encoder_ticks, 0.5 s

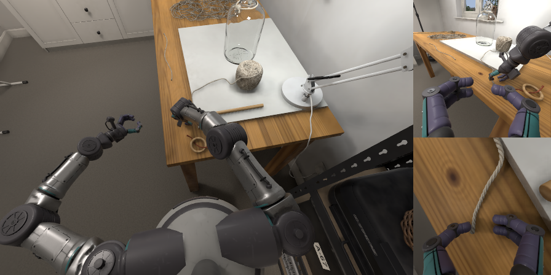R joints 101 -16 26 39 -37 -45 157, 491 7 758, 36 6 -93, -43 -88 -22, 25, tips 0 -18 84, 8 17 85, -8 18 85. L joints 73 65 98 100 -30 -16 20, 444 160 882, 63 -75 -20, -76 -64 1, 20, tips 0 16 84, 8 -15 85, -8 -15 85. Torso joints 192. Camera 44 -12 1412, 47 -9 -88, -19 -98 0
3193,1863,2344,2492,1630,1533,3836,25,0,-18,84,8,17,85,-8,18,85,2883,2789,3165,3181,1709,1860,2273,20,0,16,84,8,-15,85,-8,-15,85,192

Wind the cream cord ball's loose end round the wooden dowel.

3374,1939,2355,2665,1608,1469,3872,29,0,-20,84,8,20,85,-8,20,85,3239,2662,2729,3198,1595,2001,2564,21,0,17,85,8,-15,85,-8,-15,84,193
